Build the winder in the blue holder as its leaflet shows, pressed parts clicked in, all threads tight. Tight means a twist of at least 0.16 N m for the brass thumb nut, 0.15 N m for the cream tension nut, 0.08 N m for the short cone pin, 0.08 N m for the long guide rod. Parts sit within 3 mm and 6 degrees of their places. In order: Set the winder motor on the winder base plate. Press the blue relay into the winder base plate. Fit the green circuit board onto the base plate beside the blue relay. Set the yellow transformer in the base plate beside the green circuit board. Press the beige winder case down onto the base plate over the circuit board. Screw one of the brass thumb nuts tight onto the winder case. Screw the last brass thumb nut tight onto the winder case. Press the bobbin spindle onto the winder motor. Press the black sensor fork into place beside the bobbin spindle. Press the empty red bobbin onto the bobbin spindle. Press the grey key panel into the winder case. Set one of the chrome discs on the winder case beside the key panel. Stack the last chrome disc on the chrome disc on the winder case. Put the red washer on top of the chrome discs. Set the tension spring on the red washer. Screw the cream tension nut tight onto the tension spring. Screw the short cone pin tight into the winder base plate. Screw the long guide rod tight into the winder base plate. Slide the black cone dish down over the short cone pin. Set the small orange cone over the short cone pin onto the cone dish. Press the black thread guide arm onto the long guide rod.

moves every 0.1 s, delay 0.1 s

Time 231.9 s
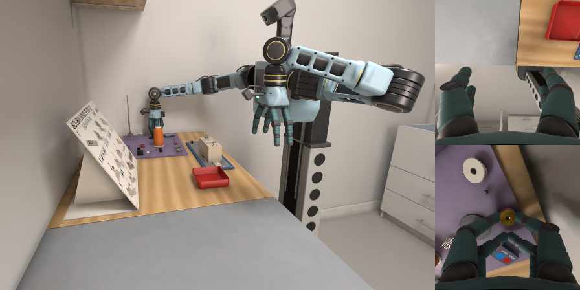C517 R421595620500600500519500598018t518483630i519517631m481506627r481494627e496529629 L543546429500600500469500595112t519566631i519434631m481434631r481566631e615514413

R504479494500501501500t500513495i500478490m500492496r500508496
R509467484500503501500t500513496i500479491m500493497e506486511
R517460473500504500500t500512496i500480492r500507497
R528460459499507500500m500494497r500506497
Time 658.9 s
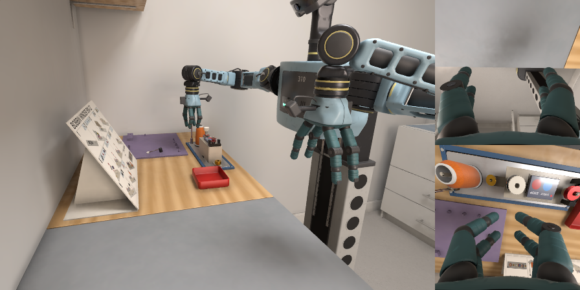C517 R478565541499600498550499414025t519479631i519520631m481520631r481479631e535519594 L558546374500600500470500595112t519566631i519434631m481434631r481566631e629515357

R473508495498440503500
R473507499498440502500
R474507502498440502500
R475506504497440502500
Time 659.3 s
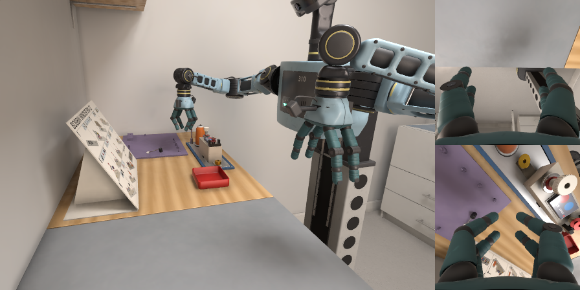C517 R469568540500600495593498464027t519478631i519522631m481522631r481479631e529529589 L558547374500600500470500595112t519566631i519434631m481434631r481566631e629514357

R475506504497440502500
R475507505497440501500
R475508505498440501500
R476510505498439500500
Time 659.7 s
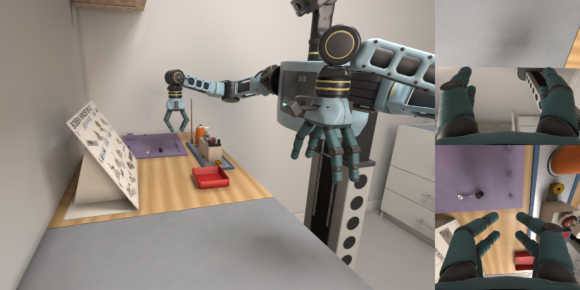C517 R460570541504600492595499530027t519478631i519522631m481522631r481479631e524533584 L558546374500600500470500595112t519566631i519434631m481434631r481566631e629514357

R477512505498439500500
R478515504498439500500
R478518504499440500500
R480522504499440500500
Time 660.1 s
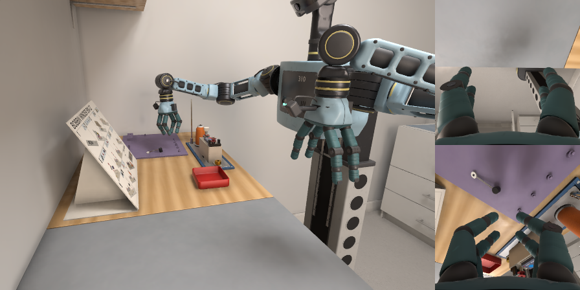C517 R454574543509599493561500579027t519478631i519522631m481522631r481478631e517535577 L558546374500600500470500595112t519566631i519434631m481434631r481566631e629514357

R483525503500441499500
R488527502500448499500
R492525502500457500500
R496518502500471500500
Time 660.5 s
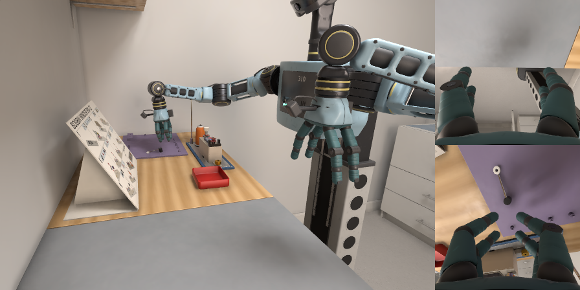C517 R447582544514599500494501600027t519478631i519522631m481522631r481478631e512535570 L558546374500600500470500595112t519566631i519434631m481434631r481566631e629514357

R498510501500483501500
R500504501
hold
hold
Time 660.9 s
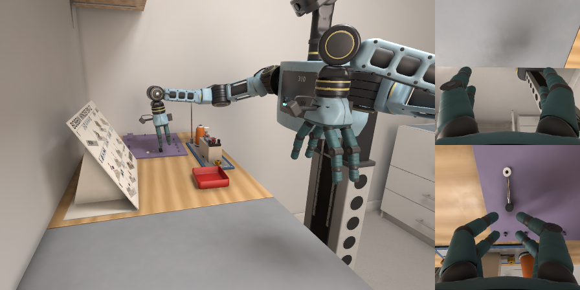C517 R447586544514599503474501597027t519478631i519522631m481522631r481478631e511536569 L558546374500600500470500595112t519566631i519434631m481434631r481566631e629515357

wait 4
R500505503501496500500
R498511505501493500500
R498516504501493500500
R499516503t500501500i500499500m500499500r500501500
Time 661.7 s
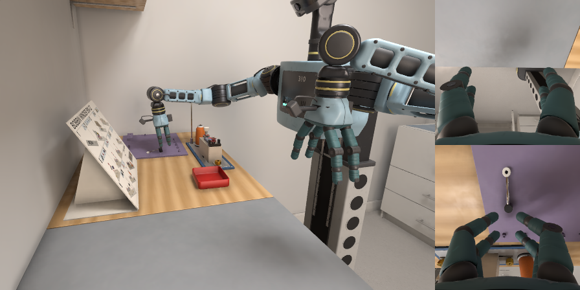C517 R446588545513599504471500596027t519478631i519522631m481522631r481478631e511536569 L558546374500600500470500595112t519566631i519434631m481434631r481566631e629514357

R501514501500498500500t500507498i500489497m500489497r500512496
R501512500t500503500i500497500m500497500r500503500
R501508500t500509497i500485495m500485495r500515495
R501505500t500498501i500501501m500501501r500498501
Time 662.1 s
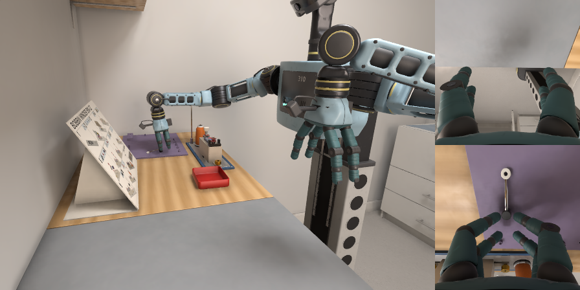C517 R446593546514599505467500594017t519483630i519516630m481516630r481485630e511538568 L558546374500600500470500595112t519566631i519434631m481434631r481566631e629514357

Rt500498501i500504501m500503501r500496501
Ri500506502
Rm500504501
R501500501i500501501
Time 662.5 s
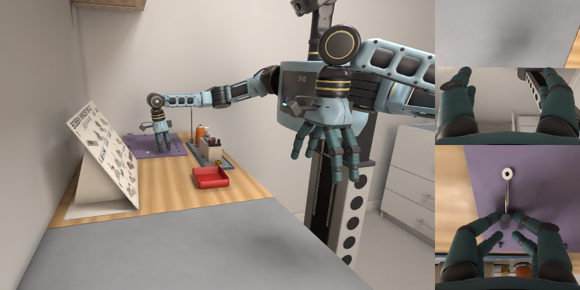C517 R446594545514599505467500594019t519482631i519517631m481516630r481483630e511538568 L558546374500600500470500595112t519566631i519434631m481434631r481566631e629515357

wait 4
R500499499
hold
Rt500504500i500494499m500496500r500504500
hold
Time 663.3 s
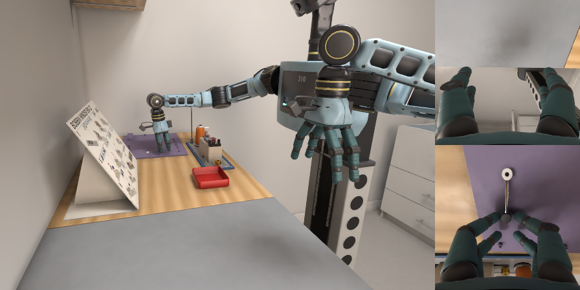C517 R446594545513599505467500594021t519482631i519518631m481518631r481482631e511538567 L558546374500600500470500595112t519566631i519434631m481434631r481566631e629514357

Rt500505500m500496500
Rt500502500i500498500m500496500r500504500
Rt500499500i500501500m500496500r500504500
Rm500496501
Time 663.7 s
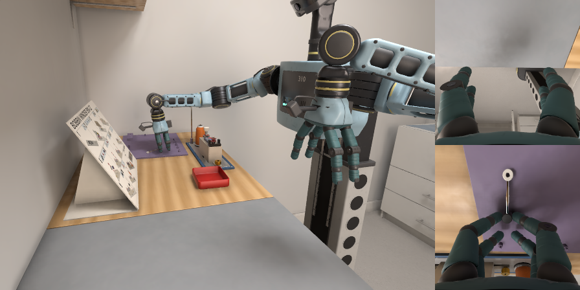C517 R446594545513599505467500594013t519485631i519515631m481514631r481486631e511538567 L558546374500600500470500595112t519566631i519434631m481434631r481566631e629514357

Rm500496501r500504501
Ri500499500m500495500r500504500
Rm500494500r500504500
Rr500505500
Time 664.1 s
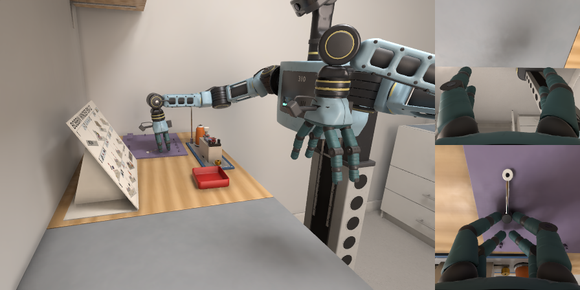C517 R446594545513599505467500594016t519484631i519516631m481509631r481490631e511538567 L558546374500600500470500595112t519566631i519434631m481434631r481566631e629514357

Rt500503499i500496498m500496498r500504498
Rt500506498i500492497m500494496r500507497
hold
Rm500494497
